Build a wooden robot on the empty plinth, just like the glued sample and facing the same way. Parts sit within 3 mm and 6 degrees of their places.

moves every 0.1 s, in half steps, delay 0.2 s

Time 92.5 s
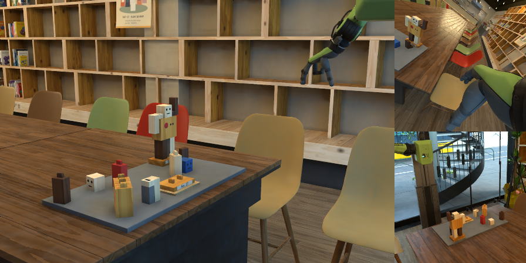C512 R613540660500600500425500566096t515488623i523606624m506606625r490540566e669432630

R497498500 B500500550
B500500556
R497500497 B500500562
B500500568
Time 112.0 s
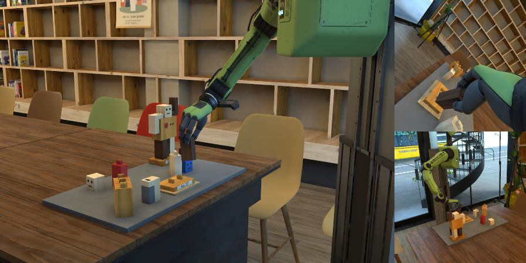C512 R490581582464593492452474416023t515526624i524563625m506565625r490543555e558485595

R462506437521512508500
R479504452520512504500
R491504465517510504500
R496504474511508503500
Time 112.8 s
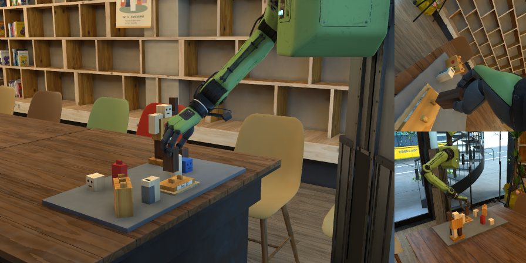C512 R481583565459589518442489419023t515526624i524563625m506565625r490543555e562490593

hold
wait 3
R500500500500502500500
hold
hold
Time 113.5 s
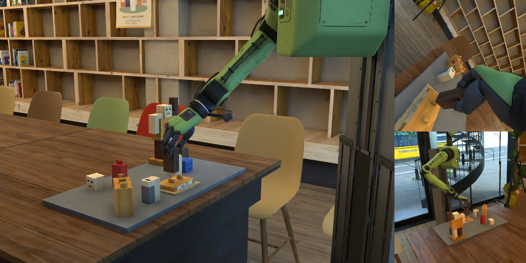C512 R481583565459589519441490420023t515526624i524563625m506565625r490543555e563491593

hold
R500504500
R500518500e500518500
R499534499503500500500e500534500
R499542499e500542500
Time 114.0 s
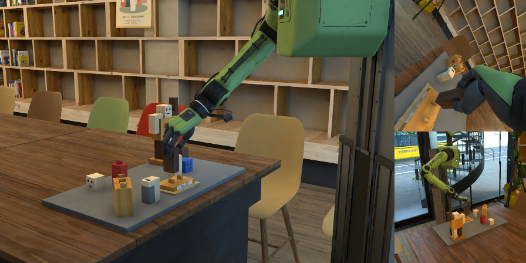C512 R481584565459589519441490420023t515526624i524563625m506565625r490543555e563492593

R499540499500500500500e499540501
R500528500e499528501
R500510500
Rt504515497
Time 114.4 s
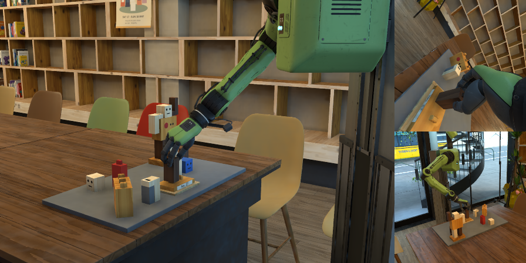C512 R481593565459589520441490420023t515526624i524563625m506565625r490543555e563501593

hold
hold
hold
Rt502510498i499495499m500496499
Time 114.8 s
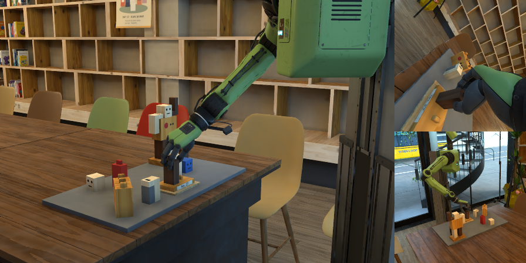C512 R481593565459589520441490420023t515525624i524563625m506565625r490543555e563501593

Rt501502500i500499500m500499500
Rt500499500i500501500m500501500
Rt500498500i500502500m500502500
Rt500497500i500504500m500504500
Rt500495500i500507500m500506500r500500501
Rt500488500i500515500m500514500r500499505
Rt500488500i500515500m500514500
Rt501492500r500499505
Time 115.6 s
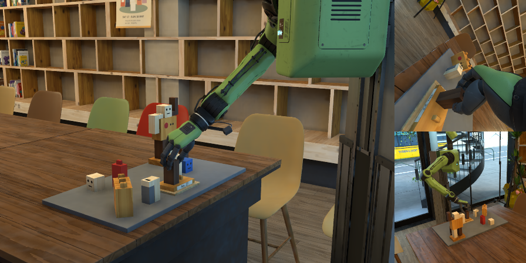C512 R481594565459589520441490420035t514520625i524569626m507571625r490543556e563501593

Rr500499505
Rr500499505
Rr500499504
R496498501
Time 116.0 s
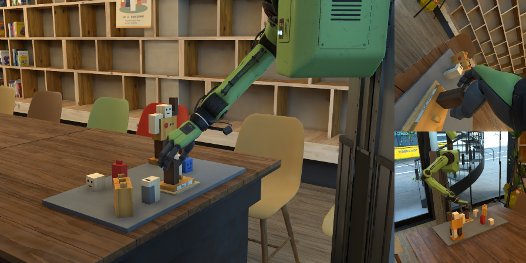C512 R481594565459589520441490420057t515510625i524582626m507583625r490541563e563501593

R482492510500506500500i499501500
R468486521501512501500
R454480533501520501500
R448478541501528501500
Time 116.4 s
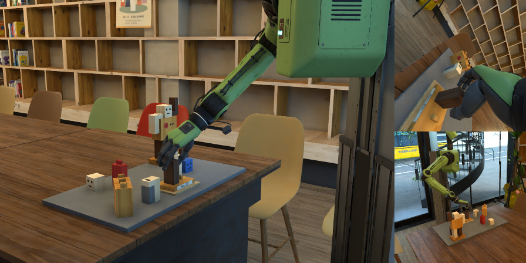C512 R480593566459589520439490421058t515510625i524583626m507583625r490540566e562501593

R452480546503534503500
R462482545503536503500
R475488538503536503500
R483492532501538504500
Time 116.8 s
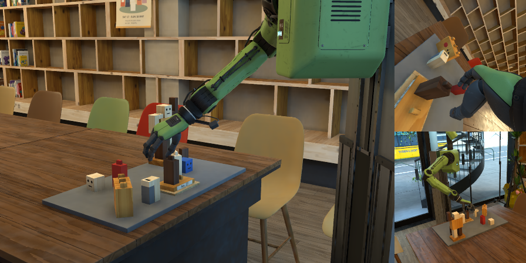C512 R469588575463588529425490435058t515510625i523583626m507583625r490540566e558501593

R489494526500538503500
R494496524501538501500
R498498518500538500500
R501498516499536501500
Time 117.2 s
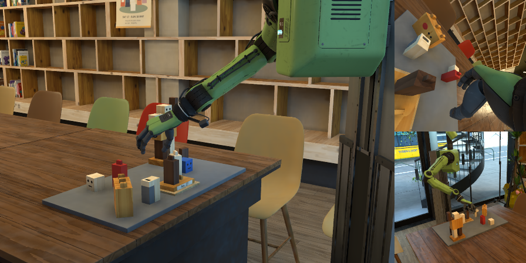C512 R466586583473587540408489462058t515510625i523583626m507583625r490540566e560507591

R502496514500536500500
R506498513500538500500
R508498512500538500500
R509498513500536500500
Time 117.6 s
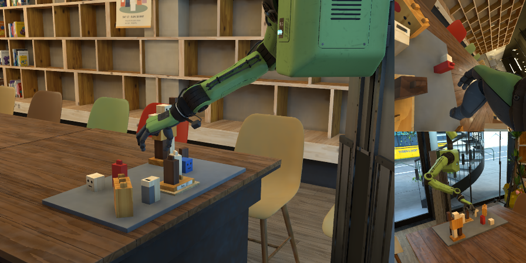C512 R466585587485588546401488490058t515510625i523583626m507583625r490540566e561514588

R512498513499536499500
R513498512499538499500
R512496511499538499500
R511496512499536499500
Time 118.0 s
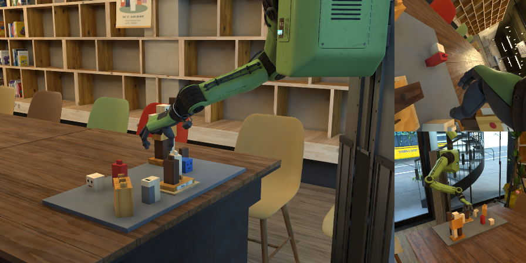C512 R469585590497588547402489514058t515510625i523583626m507583625r490540566e561519585

R513496512499536499500
R515498514499538499500
R515498514499538499500
R515498514499538499500
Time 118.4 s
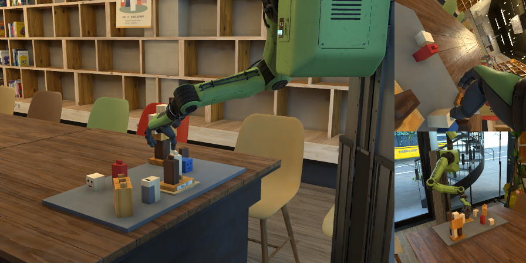C512 R473585593513589544411491545058t515510625i523583626m507583625r490540566e558528580

R518498514500536497500
R516498515500536497500
R515498514500536497500
R513500512500534497500
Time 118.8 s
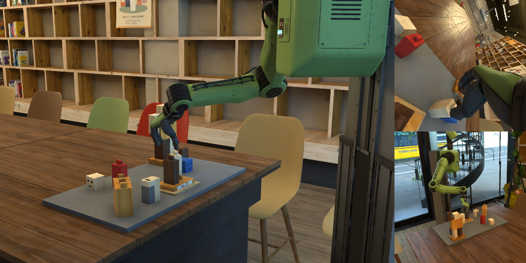C512 R477585595526589537427493568058t515510625i523583626m507583625r490540566e554532576

R513500512500530497500
R511500509500524497500
R508500506501518499500
R507500505501514499500
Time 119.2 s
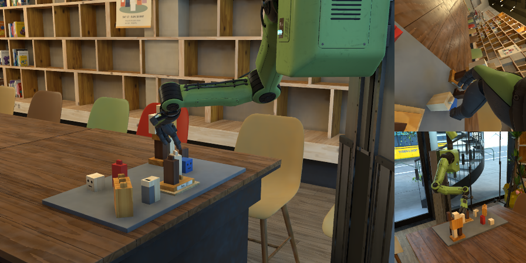C512 R480585597535589529444494583058t515510625i523583626m507583625r490540566e551535574

hold
hold
R501520501499500501500
R501538501494502503500
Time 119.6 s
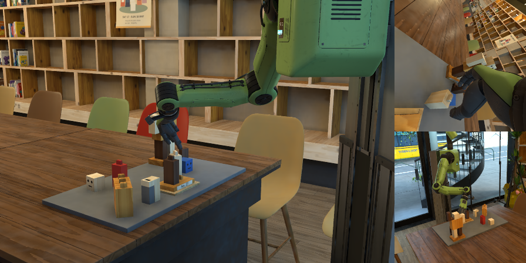C512 R481585598538589525453495588058t515510625i523583626m507583625r490540566e548535573

R500544500493502501500
R500538500494502503500
R500532500496502501500
R500524500496502501500
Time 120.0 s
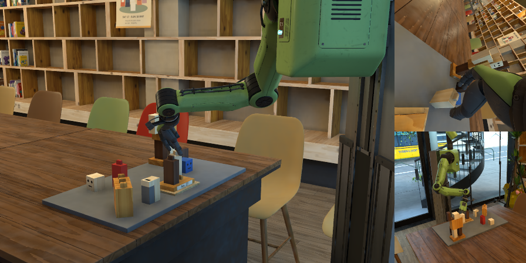C512 R482592599538590522454498589058t515510625i523583626m507583625r490540566e549538571

R500518500
R500514500499500501500
R500508500
hold
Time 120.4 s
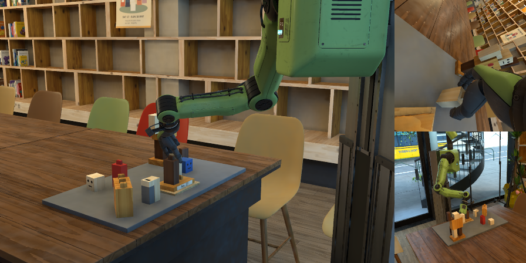C512 R482598599537591518456500590058t515510625i523583626m507583625r490540566e548539569

hold
Rt500504500i500496500m500496500
Rt500505500m500495500
Ri500496500m500495500
Rt500504500i500495500m500495500
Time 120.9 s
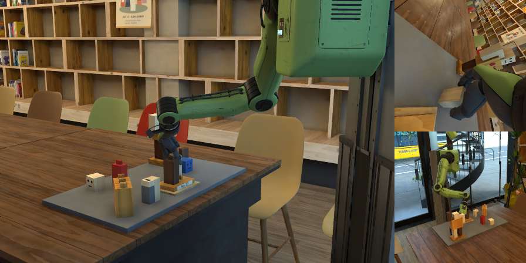C512 R482599599537591518456500590055t515512625i523581626m507581626r490540566e548540569

Rt500504500i500495500m500495500
Rt499504500i500494500m500495500
Rt499504500i500494500m500495500
Rt500504500i500494500m500494500
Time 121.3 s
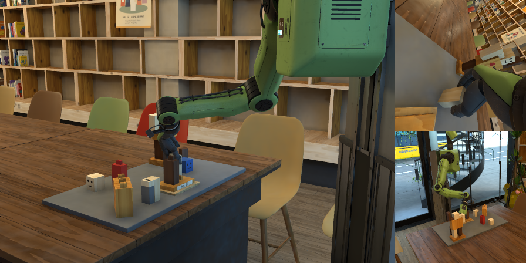C512 R482599599537591518456500590043t516517625i523576626m507575626r490540566e548540569

Rt500505500i500494500m500494500
Rt500504499i500498499m500499499
Rt501510498i500497499m500497498r500500498
Rt501515496i500495498m499495497r500500497
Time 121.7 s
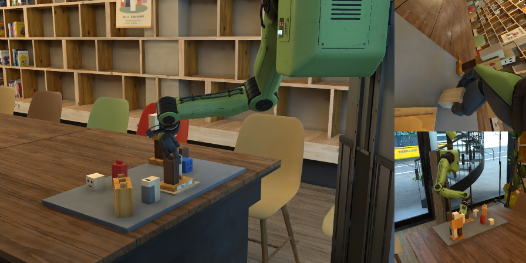C512 R482599599537591518456500590037t515518625i523570626m507570626r490540566e548540569

Rt501515497i499493499m499493498
R499490499t501515497i499491498m500492498r500500497
R500478497504500499500m500492498r500500497
R501466499506500497500
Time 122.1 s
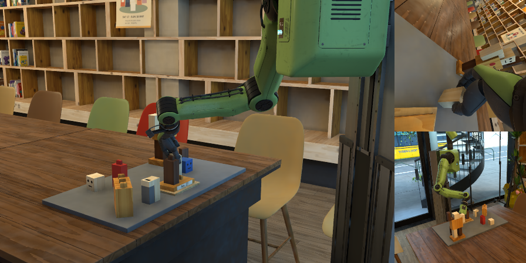C512 R482599599537591518456500590035t515521624i524571625m506571625r490540563e548540569

R500462500507500499500r500500497
R499460499507502499500
R499466499506502497500
R499480499r500501498
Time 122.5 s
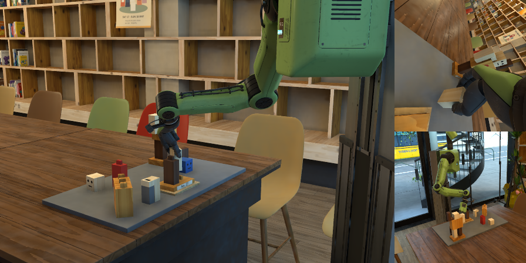C512 R482591599538590522456497590035t515520624i524570625m506571625r490540559e548537571

hold
hold
Rr500501499
hold
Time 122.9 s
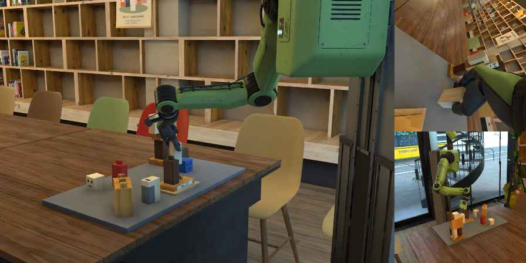C512 R482588598539589523456496590035t515520624i524570625m506571625r490541557e548537572

R502496490500494500500
R504494480500488500500r500501499
R504492472500484500500
R506490462499480499500
R507486454499474499500
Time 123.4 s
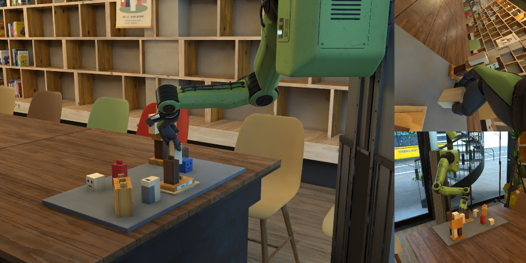C512 R482587596537589525451496587035t515520624i524570625m506571625r490543556e551536573

R509484447497470500500
R510488445496470498500
R511494450496472498500
R508500458496476498500
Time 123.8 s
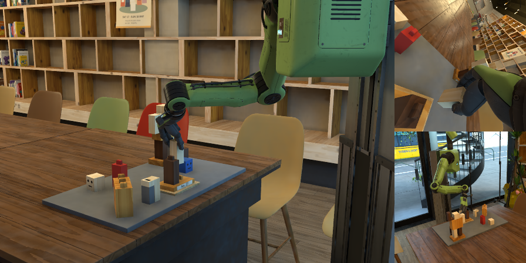C512 R483584587532590530436497577035t515520624i524570625m506571625r490543556e555535574

R506504468496482498500
R506508473496486498500
R505508479496490498500
R502508485497492500500
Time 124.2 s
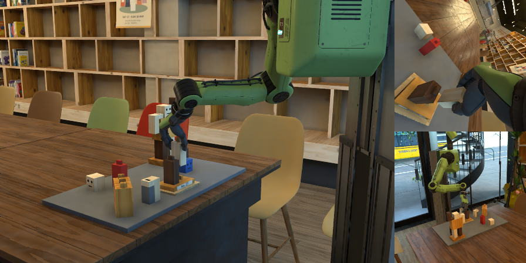C512 R486583578527590533422501563035t515520624i524570625m506571625r490543556e561535574

R502506490497492500500
R502504493
hold
hold
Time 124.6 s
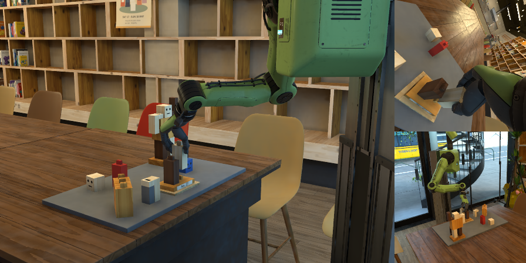C512 R486585575526591533419502558035t515520624i524570625m506571625r490543556e563535574

hold
R500504500
R500510500
R500510500499498501500
R499508499
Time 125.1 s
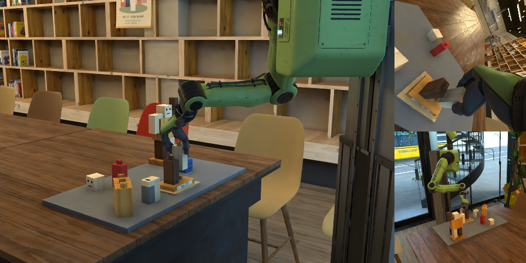C512 R486586575526591532418503558035t515520624i524570625m506571625r490543556e563535573

R499504499
R500502497500500500500
hold
R500500500
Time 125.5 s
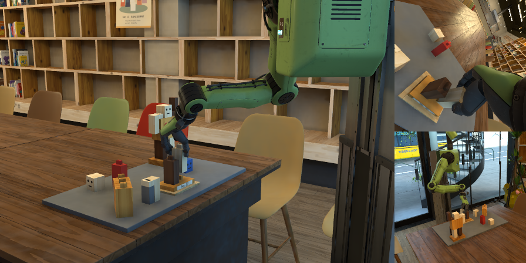C512 R486587575525591532418503557035t515520624i524570625m506571625r490543556e563535573

R500500500
R500510500e499514501
R500526500t500515497e500528500
R501534499e500538500
R499530499e499534499
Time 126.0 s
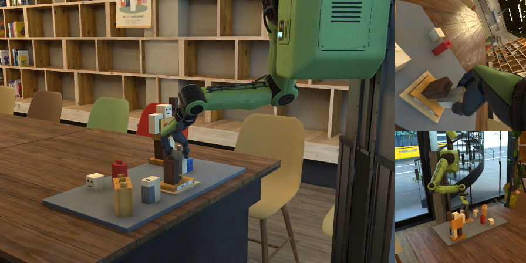C512 R486590575525591532418503557035t515520624i524570625m506571625r490543556e563538573

R499518499e499522499
hold
hold
hold
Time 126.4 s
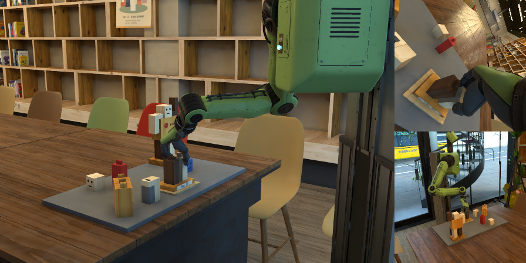C512 R486594574525591532418503557035t514520624i524570625m506571625r490543556e563543573

hold
Rt501510499i499495499m500495499
Rt500503500i500498500m500498500
Rt500499500i500501500m500501500
Rt500498500i500502500m500502500
Rt500497500i500504500m500504500
Rt500496500i500506500m500505500r500500501
Rt501489500i500513500m500512500r500498505
Rt501492500r500497506
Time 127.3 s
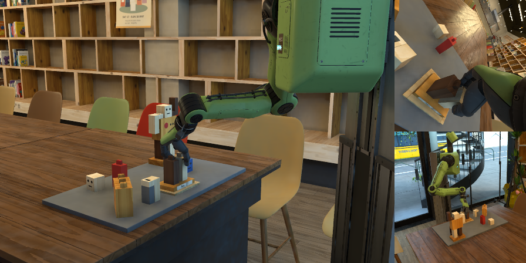C512 R486595575525591532418503557042t514517624i523574625m506574625r490543556e563543573

Rr500498507
Rm500503500r500499505
Rr500500504
hold
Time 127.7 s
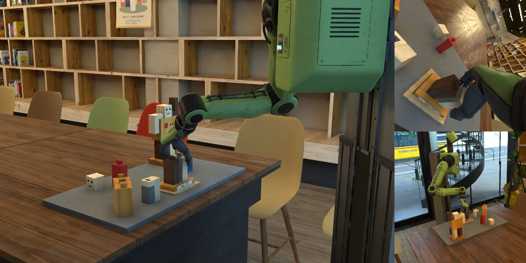C512 R486595575525591532418503557061t515509624i523585625m506585625r490540563e563543573

R499496499
R495484494501498501500
R488466487504494502500
R481448476504488502500
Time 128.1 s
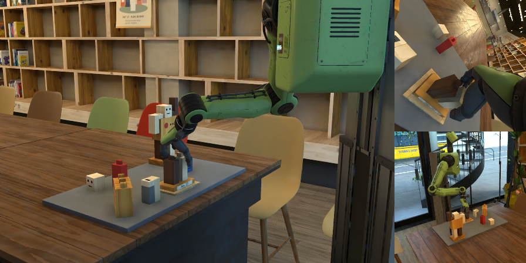C512 R486594574525591532418503557062t515508624i523585625m506586625r490540566e563543573

R475438466504484502500
R466436453503476503500
R457444440500468503500
R453458432497466503500
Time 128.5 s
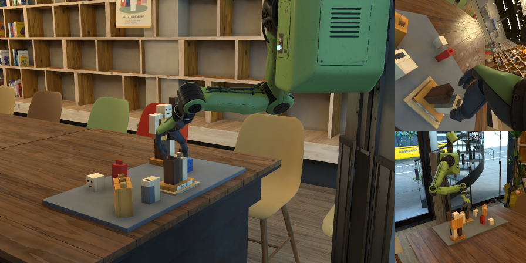C512 R482584570521591536413500550062t515508624i523585625m506586625r490540566e560543573

R452474428496464501500
R452488425494464500500
R453498427494464500500
R453508427494464503500
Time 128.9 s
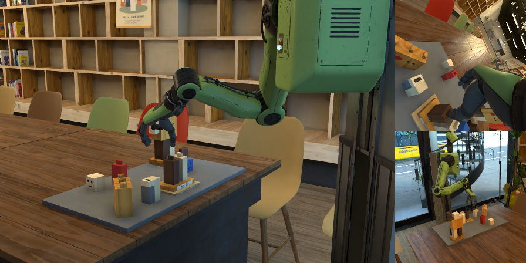C512 R470574553508592538403499523062t515508624i523585625m506586625r490540566e551555560

R455514425496464504500
R459522427495464507500
R461528430497468508500
R468530440498472510500
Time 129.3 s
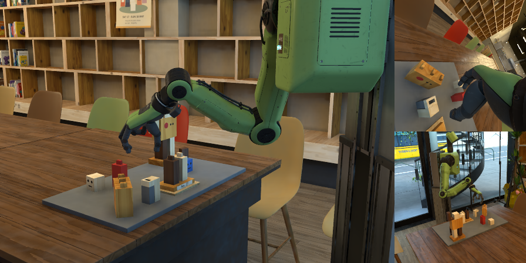C512 R460576537496593536400498496062t515508624i523585625m506586625r490540566e547563544

R474528450498478510500
R482524459497484508500
R488518468498488507500
R495510483
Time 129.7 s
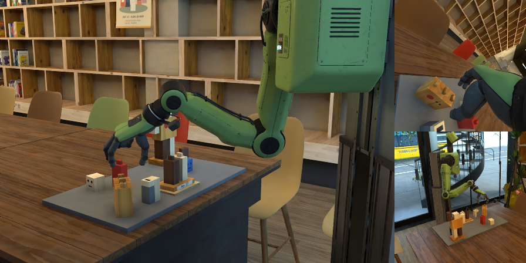C512 R453581526485593533403492478062t515508624i523585625m506586625r490540566e548566534

hold
hold
R499502499500500500500
R499518499
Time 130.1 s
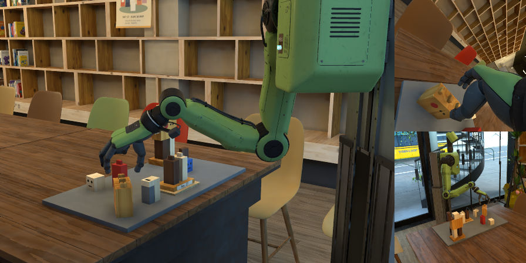C512 R451584522480593531404489473062t515508624i523585625m506586625r490540566e549568530

R499536499500498500500
R500542500
R501538499
R501530499497500500500
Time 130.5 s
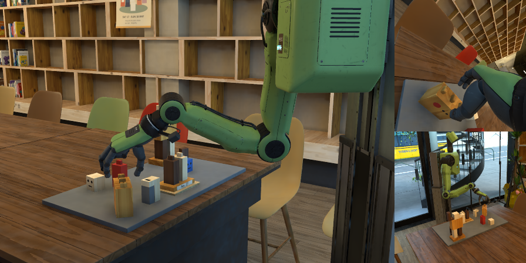C512 R451589522480593531405489471062t515508624i523585625m506586625r490540566e551568530

R499524499
R500520500
R500516500500498500500
hold
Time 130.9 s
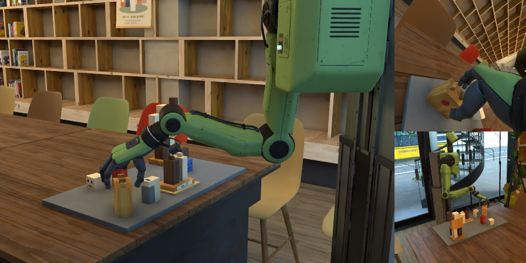C512 R451595522480593530405489472062t515508624i523585625m506586625r490540566e553568529

R500502500
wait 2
Rt500505500i500495500m500495500
hold
Rt500505500i500495500m500495500
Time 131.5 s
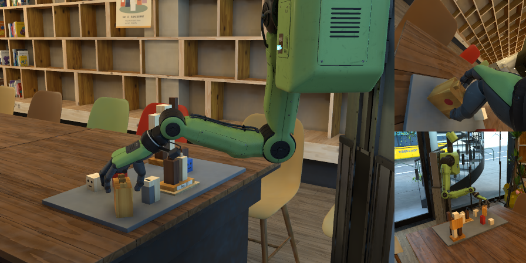C512 R451597522480593530405489471062t515508624i523585625m506586625r490540566e553568529

Rt500504500i500495500m500495500
Rt500504500i500495500m500495500
Rt500504500i500495500m500495500
Rt500504500i500495500m500495500
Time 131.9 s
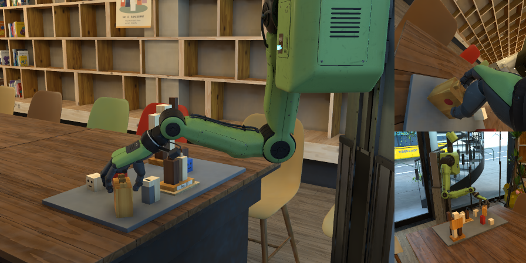C512 R451597522480593530405489471049t515514624i523578625m506579625r490540566e553568529

Rt500504500i500495500m500495500
Rt500504500i501500500m500498500
Rt501507499i500497499m500497499
Rt501514498i499494499m500494498r500500497
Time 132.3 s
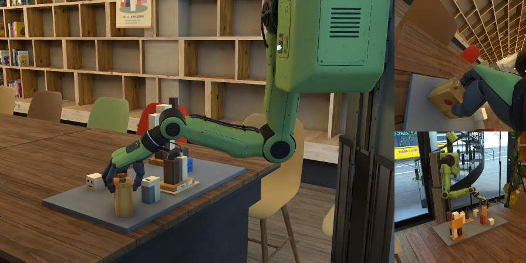C512 R451597522480593530405489471042t515517625i523574626m506574626r490540566e553568529

Rt502520496i499490498m500490497
R501500499r500500497
Rt501520495i499489498m499489497r500500497
hold
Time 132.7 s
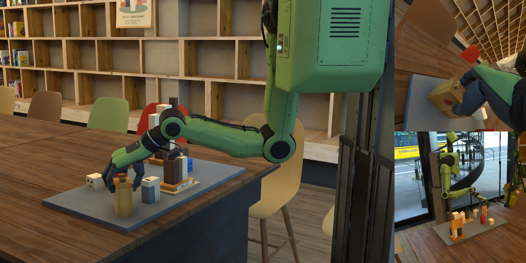C512 R451597522480593530405489471039t515519624i524574625m507574625r490540563e553568529

R500500500i499489498r500500497
Rr500501497
R500496500
R500482500e500482500
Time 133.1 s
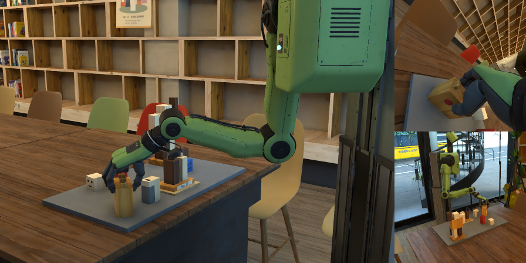C512 R451597522480593530405489471039t515519624i524573625m506573625r490540560e554568529

R500464500t502521496r500501498e500464500
R500452500e499456501
R500450500e499458501
R500452500r500501499e499458501
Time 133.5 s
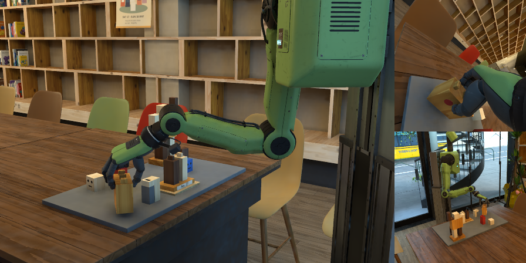C512 R451593522480593530405489471039t515519624i524573625m506573625r490541558e553564529

R500464500e501458499
R500480500e503472500
hold
hold
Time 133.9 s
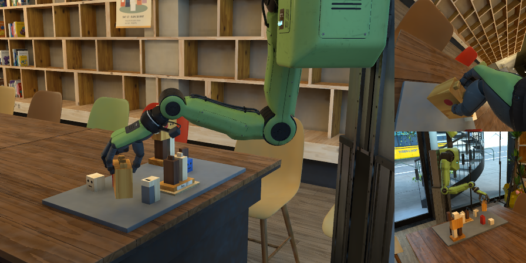C512 R451583522480593530405489471039t515519624i524573625m506573625r490543556e553553529

hold
hold
R498486513499504501500
R497472527499510501500
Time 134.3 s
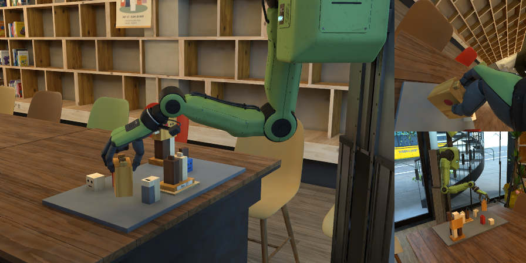C512 R451583522480593530405489471039t515519624i524573625m506573625r490543556e554553529

R502462544499516501500
R508454557499522501500
R523450571499528499500
R537450577500532497500
